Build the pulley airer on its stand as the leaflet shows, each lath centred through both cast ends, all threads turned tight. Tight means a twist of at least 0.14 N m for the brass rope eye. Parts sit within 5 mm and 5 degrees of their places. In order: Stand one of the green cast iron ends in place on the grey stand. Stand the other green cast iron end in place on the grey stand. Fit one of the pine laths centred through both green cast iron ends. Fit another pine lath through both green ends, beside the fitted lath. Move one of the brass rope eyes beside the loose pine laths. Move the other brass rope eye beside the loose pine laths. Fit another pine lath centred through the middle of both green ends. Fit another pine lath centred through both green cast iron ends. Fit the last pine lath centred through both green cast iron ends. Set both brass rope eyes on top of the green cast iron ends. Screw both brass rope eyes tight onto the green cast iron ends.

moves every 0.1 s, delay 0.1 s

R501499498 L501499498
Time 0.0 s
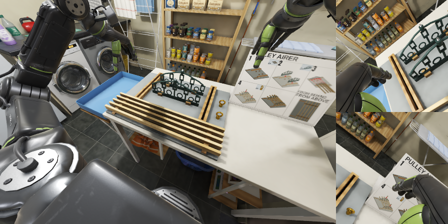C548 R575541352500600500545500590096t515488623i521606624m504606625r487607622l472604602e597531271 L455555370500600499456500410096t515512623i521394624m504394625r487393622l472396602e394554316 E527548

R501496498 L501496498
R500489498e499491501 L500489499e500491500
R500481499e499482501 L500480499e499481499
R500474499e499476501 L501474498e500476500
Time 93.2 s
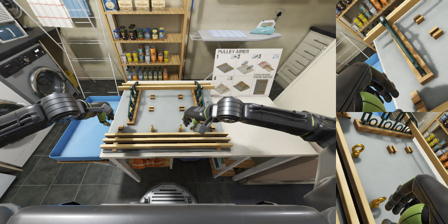C550 R525613325498600500443499582017t515532624i521563625m504564625r487564622l472566609e614567287 L433607327500600496502496400019t515470624i521436626m504436625r487436622l472434610e370565264 E500550

R509496495499525499500 L543505491
R509496495499525499500 L545505491
R508497495499524499500 L545505491
R507497496499521499500 L540504492
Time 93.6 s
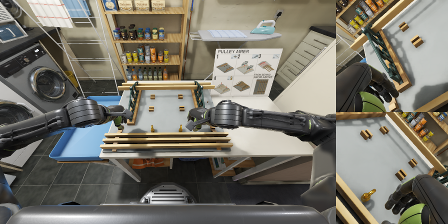C550 R528611323499600499477501597018t515531624i521563625m504564625r487564622l472566609e611569290 L452610324500600497502497400019t515470624i521436626m504436625r487436622l472434610e381575281 E500550

R505497496500516499500 L530504493e527509528
R503497497500510499500 L520502495e517505518
R501498498500505499500 L509500497
hold
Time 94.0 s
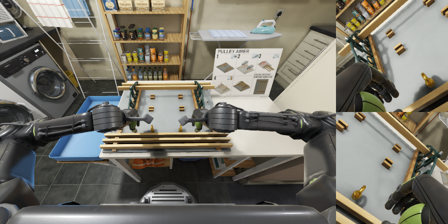C550 R530610322499600499497501600018t515531624i521563625m504564625r487564622l472566609e608569293 L463611322500600497502497400019t515470624i521436626m504436625r487436622l472434610e389578290 E500550

R499499499500500500500 L500499499500501500500
hold
hold
hold
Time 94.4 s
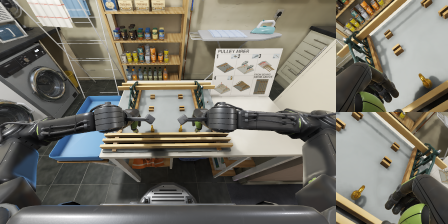C550 R530610322499600498498502600018t515531624i521563625m504564625r487564622l472566609e608569293 L463611322500600496501496400019t515470624i521436626m504436625r487436622l472434610e389578290 E500550

hold
R500500499 L499500500
hold
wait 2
R500506499 L500506499
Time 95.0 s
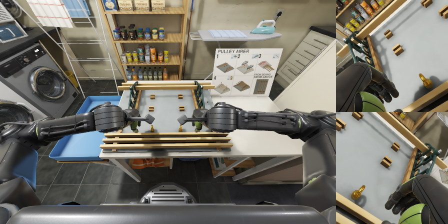C550 R530611322500600498498502600018t515531624i521563625m504564625r487564622l472566609e608570293 L463611322500600496501496400019t515470624i521436626m504436625r487436622l472434610e389578289 E500550

R500514499 L500513499
R500522499499500500500e500507497 L499522499
R500525499 L499526498
R500523499 L499524498500499500500
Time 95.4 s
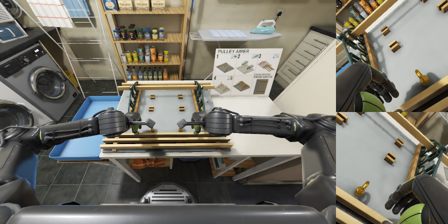C550 R530619322500600497498503600018t515531624i521563625m504564625r487564622l472566609e608573292 L463620322499600496501496400019t515470624i521436626m504436625r487436622l472434610e388582287 E500550

R500519499 L500519499
R500513499 L501513499
R500508499 L500508499
R500504498t500497501 L500504498
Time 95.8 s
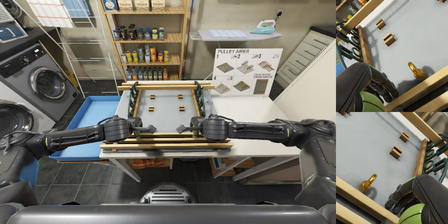C550 R530626322499600498498502600016t515533624i521563625m504564625r487564622l472566609e608576290 L463626322500600496502496400016t515467624i521436626m504436625r487436622l472434610e388584285 E500550

hold
Rt501495501 Lt499504501
Rt500502501i500496500m500495500r500495500l500495500 Lt500498501i500506500m500505500r500505500l500506500
R500500498t500503500
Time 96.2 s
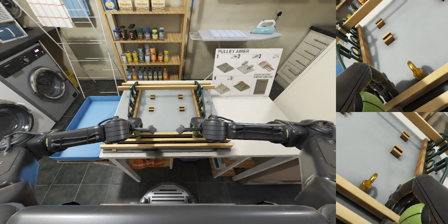C550 R530626322499600498498502600015t515533624i521563625m504564625r487564622l472566609e608576290 L463627322500600496502496400015t515467624i521437626m504437625r487437622l472435610e388585284 E500550

Rt500504500i500495500m500495500r500494500l500495500 Lt500496500i500506500m500505500r500506500l500506500
Rt500500499i500495500m500499500r500494500l500495500 Lt500499499i500502499m500501499r500506500l500506500
Rt501505498i499498499m500499499r500498499 Lt500493498i500504499m500501499r500502499
Rt501510497i499497499m500498499r501498499l500497500 Lt501488496i500506497m500502498r501503499
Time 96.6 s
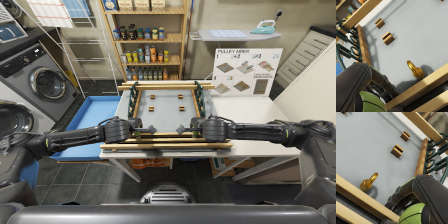C550 R530626322499600497498503600011t515533624i521559626m504559625r487558622l472558609e608577290 L463627321499600496502496400011t515466625i521441626m504441625r487442623l472444610e388585284 E500550

Rt502515496i499496498m500497499r501497499 L500499499t501485496i500507498m500503499r501503499
Rr501498499 Lr501503499
Rt501513496i500495498
Rm500496498r500497499
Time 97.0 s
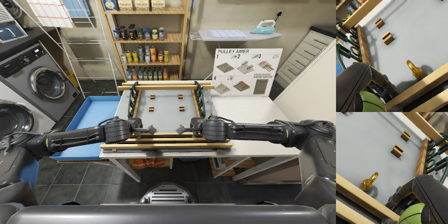C550 R530626322499600497498503600009t515536624i521559625m504560625r488559622l472557609e608577290 L463627322499600496502496400009t515465625i521441626m504441625r488441622l472445610e388585285 E500550

Rr500498499
hold
R500495499 L500495499
R501491499 L501491499
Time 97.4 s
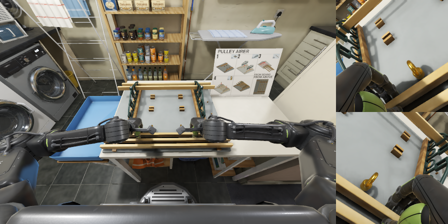C550 R530626322499600497498503600009t515536624i521559625m503559625r487559622l472557609e608576290 L463627321499600496502496400009t515465625i521441626m504441625r488441622l472445610e388585285 E500550

R504483499500500499500 L504484500
R509477500 L509478500
R521471501500501498500 L521476501500500498500e519496522
R535469501500501497500 L535476501500500497500e531497531
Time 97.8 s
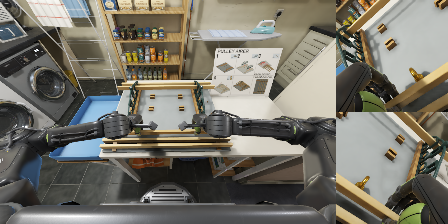C550 R535617322501600497498503600009t515536624i521559625m503559625r487559622l472557609e611571289 L467619322501600496502496400009t515465625i521441626m504441625r488441622l472445610e392583290 E500550

R545467502500500496500 L545477502500500496500
R549467503500500495500 L550478503500500495500e546495534
R544468510500500495500 L545480509500500495500e539488529
R535470519500500495500 L536481519500500496500e530485522
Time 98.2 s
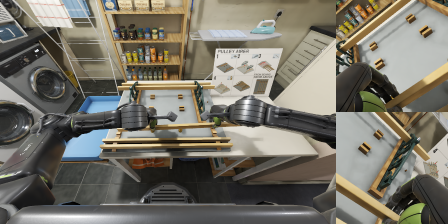C550 R554604325508600498498503600009t515536624i521559625m503559625r487559622l472557609e622560275 L487610324507600496501496400009t515465625i521441626m504441625r488441622l472445610e409580304 E500550

R522473534500501496500 L523483534500500496500e518489513
R510477546500501496500 L511485546500500495500e508490507
R503479554500500496500 L504487553500500495500e503490505
R500479556500500496500 L502487556501500496500e505491505
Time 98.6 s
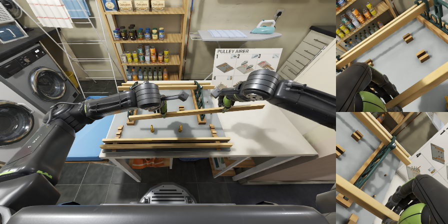C550 R561593343514599497498504600009t515536624i521559625m503559625r487559622l472557609e620557280 L494604342513599495501495400009t515465625i521441626m504441625r488441622l472445610e415575308 E500550

R500480556501500496500 L501488556501500496500e511493506
R499481555501500497500 L500488556501499496500e513495506
R497485554501500498500 L498490555
R495489552501500498500 L496492553501500498500
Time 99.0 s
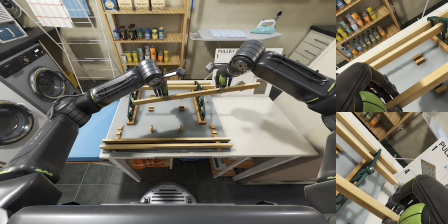C550 R561586367518598496498504600009t515536624i521559625m503559625r487559622l472557609e609554294 L495600366517598495501495400009t515465625i521441626m504441625r488441622l472445610e420572311 E500550

R493496542e474496524 L493498543t502487495i499507497r500504498
R492502530e479498518 L492503530
R493504516e487501510 L493504516
R495504506e493502505 L495503506
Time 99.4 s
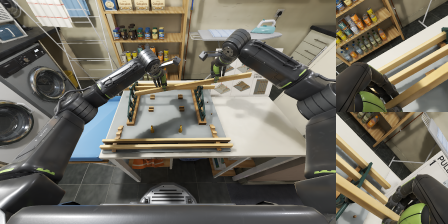C550 R559586381519598496498504600009t515536624i521559625m503559625r487559622l472557609e600553300 L493600380518598495501495400009t515465624i521442625m504441625r487442622l472445610e425571312 E500550

R497502501 L497501501
R498501499501501500500 L498500500
hold
hold
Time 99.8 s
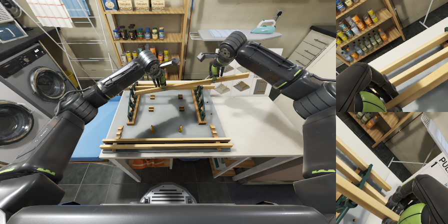C550 R559588381519598497499503600009t515536624i521559625m503559625r487559622l472557609e600553301 L492601381518598496501496400009t515465624i521442625m504441625r487442622l472445610e424571312 E500550

hold
hold
hold
R498498499 L498498498
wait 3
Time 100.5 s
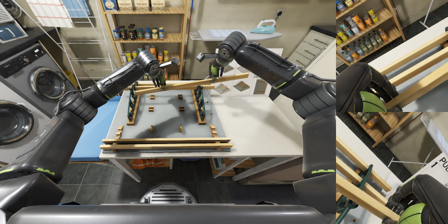C550 R558587381519598497499503600009t515536624i521559625m503559625r487559622l472557609e599553301 L492601381518598496501496400009t515465624i521442625m504441625r487442622l472445610e424571312 E500550

R497498498 L498500498
R495499497 L495501498
R493500497 L493501498
R493500498 L493500499
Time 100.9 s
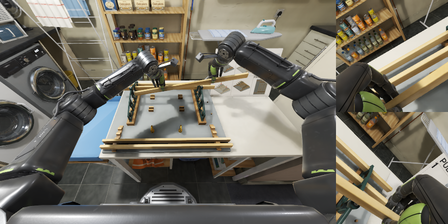C550 R557588381519598497499503600009t515536624i521559625m503559625r487559622l472557609e599553302 L490602381518598496501496400009t515465624i521442625m504441625r487442622l472445610e422572312 E500550

R494499499 L494499499
R494499499 L494499499
R494498499 L494499499
R494498498 L494499499
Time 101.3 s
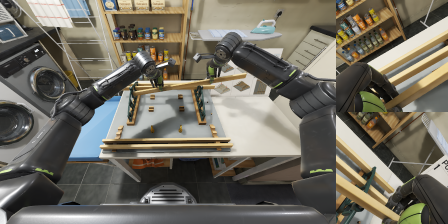C550 R554588381519598497499503600009t515536624i521559625m503559625r487559622l472557609e598553303 L488602381518598496501496400009t515465624i521442625m504441625r487442622l472445610e421572311 E500550

R494499498 L494499498
R493501499 L493500498
hold
hold
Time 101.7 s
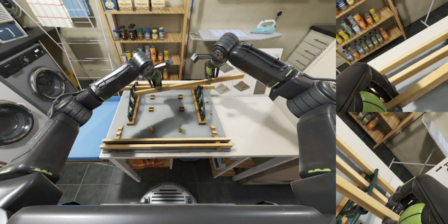C550 R552588381519598497499503600009t515536624i521559625m503559625r487559622l472557609e596554303 L486602381518598496501496400009t515465624i521442625m504441625r487442622l472445610e419572310 E500550

Rt502512496m501496498l499499500
hold
hold
hold
R496499498 L496499499t501493498i500503499m500501500r500501499
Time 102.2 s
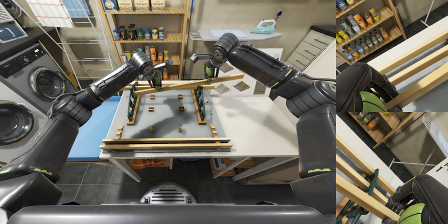C550 R552588381519598497499503600009t515536624i521559625m504559625r487559622l471557609e596554303 L486602381518598496501496400009t515465624i521442625m504441625r487442622l472445610e419572310 E500550

R493499498 L494500499t500499500i500501500m500501500r500501500
R492500499 L492500499t500502500i500498500m500498500r500498500l500498500
R492500499 L493498499t500504500i500496500m500496500r500496500
R493500499l501500500 L495489499t500505500i500494500m500493500r500492500l500490500
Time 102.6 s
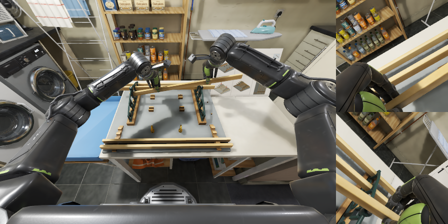C550 R550589381519598497499503600009t515536624i521559625m504559625r487559622l471557609e595554304 L484603381518598496501496400013t515467624i521439625m504439625r487440622l472443610e417573310 E500550

R493500499 L498479498t500505500m500495500r500494500
R488501499 L499473498t500503500m500498500l501493500
R480502498 L500475497t500499500i500501500m500502500r500502500l500497500
R466505498 L496486491500500501500
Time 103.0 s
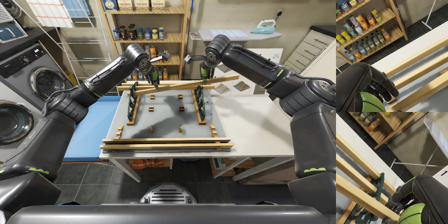C550 R544590381519598497499503600009t515536624i521559625m504559625r487559622l472557609e591554306 L483593380518598496501496400022t515472624i521435625m504435625r487434622l473435610e417568311 E500550

R454507498e469501515 L492499481500500502500
R447508498e462500516 L486508466501500504500e477504490
R445508498e459500515 L482512452500500506500
R445509498e456503513 L480513444500500507500
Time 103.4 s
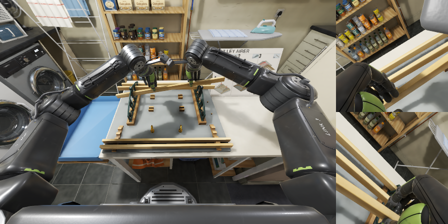C550 R523594380519598497499504600009t515536624i521559625m504559625r487559622l472557609e577554312 L478595367513599497501497400018t515470624i521437625m504437625r487436622l472434610e409569306 E500550

R447508498501500500500 L479514441500500507500
R449509498 L479516442499500507500
R452511498500500501500 L480518445499500507500
R465513499500500504500t500511497l501499499 L482522452499500505500
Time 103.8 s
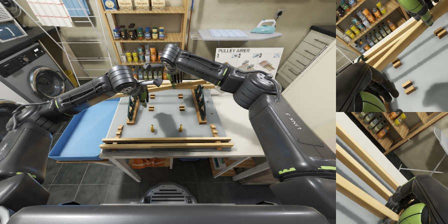C550 R501598380519598497499504600009t515536624i521559625m504559625r487559622l472557609e558556316 L469601344503600497502497400018t515470624i521437625m504437625r487436622l472434610e397573298 E500550

R479514499501500507500 L484524461499500503500e481507479
R494514499501500508500 L489520473499500502500
R503514499500500509500t501512496i500496499r500498499l500501500 L494514484
R508514499500501508500 L498508492
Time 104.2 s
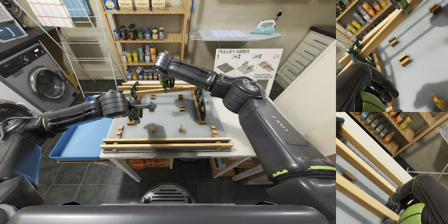C550 R496605380508600497498503600009t515536624i521559625m504559625r487559622l473556609e558561316 L463611331500600497502497400018t515470624i521437625m504437625r487436622l472434610e391577291 E500550

R508511499500500507500
R506506499500500505500
R505503500500500503500
hold
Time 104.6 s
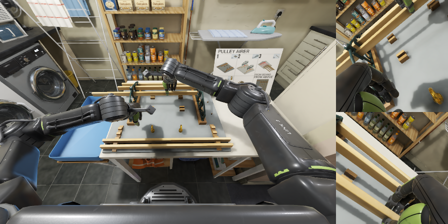C550 R498609381501600497498503600009t515536624i521560625m504560625r487560622l473557609e563565315 L463612331500600497502497400018t515470624i521437625m504437625r487436622l472434610e390577291 E500550

hold
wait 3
R502499499 L502499499
L503499500
R502499499
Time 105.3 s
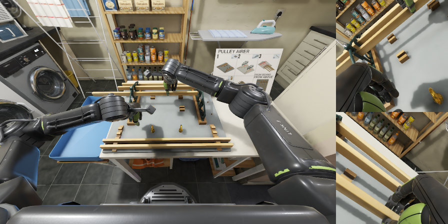C550 R498609381501600497498503600009t515536624i521560625m504560625r487560622l473557609e563565315 L463612331500600497502497400018t515470624i521437625m504437625r487436622l472434610e390577291 E500550

L501499499
hold
R502498499
R504498499
R507498499
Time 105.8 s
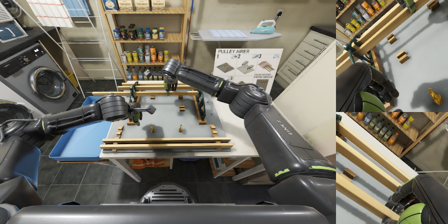C550 R499609381501600497498503600009t515536624i521560625m504560625r487560622l473557609e564565315 L463612331500600497502497400018t515470624i521437625m504437625r487436622l472434610e390577291 E500550

R507499499
R506499499
R506499499
R506499499
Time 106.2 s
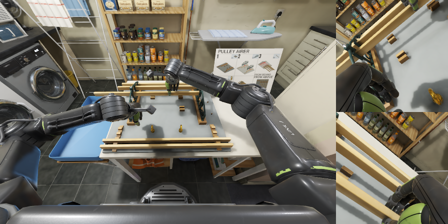C550 R501609381501600497498503600009t515536624i521560625m504560625r487560622l473557609e566565315 L463612331500600497502497400018t515470624i521437625m504437625r487436622l472434610e390577291 E500550

R506499499
R506498499
R508498499
R508499499
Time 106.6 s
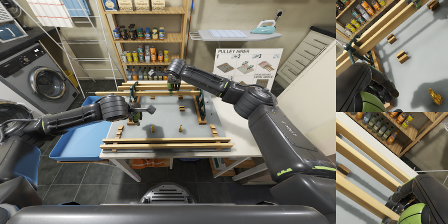C550 R503609381501600497498503600009t515536624i521560625m504560625r487560622l473557609e568566314 L463612331500600497502497400018t515470624i521437625m504437625r487436622l472434610e390577291 E500550

R506499499
hold
hold
hold
R511499499
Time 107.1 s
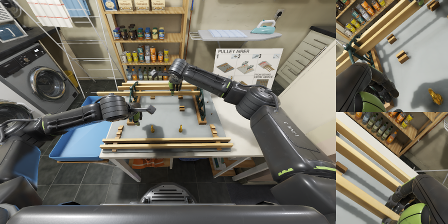C550 R505609381501600497498503600009t515536624i521560625m504560625r487560622l473557609e569566314 L463612331500600497502497400018t515470624i521437625m504437625r487436622l472434610e390577291 E500550

R524499499e519498496
R538499500e530498492
R545499500e534499489
R544499499
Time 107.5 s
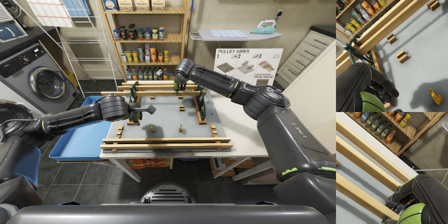C550 R516609381501600497498503600009t515536624i521560625m504560625r487560622l473557609e581565311 L463611331500600497502497400018t515470624i521437625m504437625r487436622l472434610e390577291 E500550

R536499499
R523499499
R512499499t500508498m500497499r500498499
R504499499t500503500i500499500m500499500r500499500
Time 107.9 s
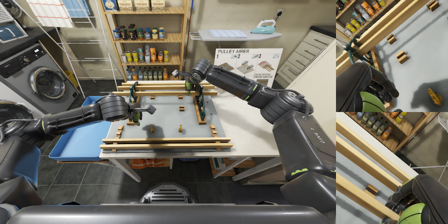C550 R529609381500600497498503600009t515536624i521560625m504560625r487560622l473557609e588566307 L463612331500600497502497400018t515470624i521437625m504437625r487436622l472434610e390577291 E500550

Rt500499500i500501500m500501500r500501500l500501500
Rt500497500i500503500m500503500r500504500l500504500
R501499499t500495500i500505500m500505500r500504500l500506500
Rt500496500r500504500
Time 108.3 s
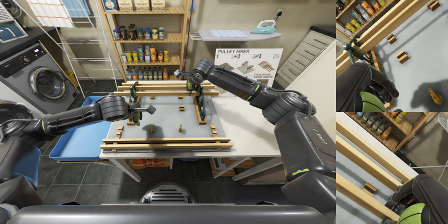C550 R530609381501600497498503600014t515533625i521562625m504562625r487562622l473559609e589566307 L463612331500600497502497400018t515470624i521437625m504437625r487436622l472434610e390577291 E500550

Rt500496500i500502500m500502500r500503500l500506500
hold
hold
Rl500502500
